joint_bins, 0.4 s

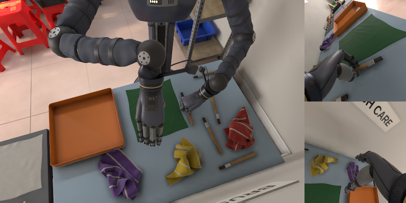R joints 82 18 -73 90 47 -90 66, 611 -14 323, 0 0 -100, 100 0 0, 96, tips 15 -12 123, 21 106 124, 4 106 125, -13 107 122, -28 104 102. L joints 8 34 -30 107 56 -65 -40, 412 134 24, 0 0 -100, -35 94 0, 9, tips 15 -34 124, 24 -56 126, 6 -58 125, -10 -42 56, -22 -41 51. Torso joints 765. Base. Camera 797 -7 847, -45 -4 -89, -3 100 -3

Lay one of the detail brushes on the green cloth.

128 128 128 128 128 128 128 255 128 128 128 128 128 128 128 128 128 128 128 128 128 128 128 124 125 131 146 109 123 160 0 128 128 128 128 128 128 128 128 128 128 128 128 128 128 128 128 128 128 128
